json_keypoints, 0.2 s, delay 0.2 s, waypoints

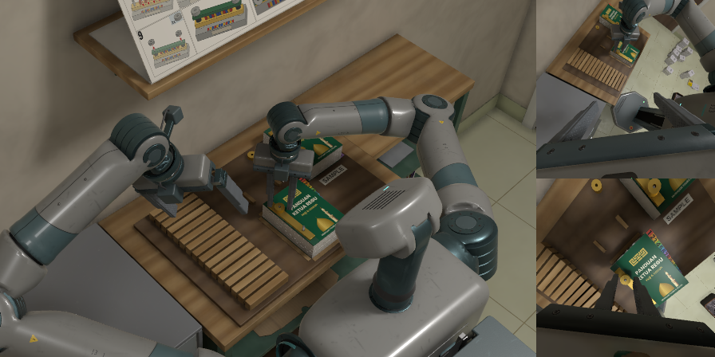R 538 -219 99, 0 -1 -100, -76 -65 0, 34. L 416 86 418, -4 -45 -89, -74 -59 33, 128. Base. Camera -319 632 1512, 49 -46 -74, -65 -76 5
{"right": {"points": [537.6, -218.5, 219.4, 558.6, -201.8, 99.3, 517.2, -236.9, 99.4]}, "left": {"points": [420.4, 139.5, 525.6, 361.1, 42.1, 442.6, 470.5, 129.3, 394.2]}, "base": [0.0, 0.0, 0.000]}

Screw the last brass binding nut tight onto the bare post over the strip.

{"right": {"points": [595.6, -241.9, 258.8, 609.8, -223.0, 138.1, 598.5, -276.1, 140.7]}, "left": {"points": [420.2, 139.5, 525.8, 361.1, 42.1, 442.8, 470.1, 129.7, 394.3]}}
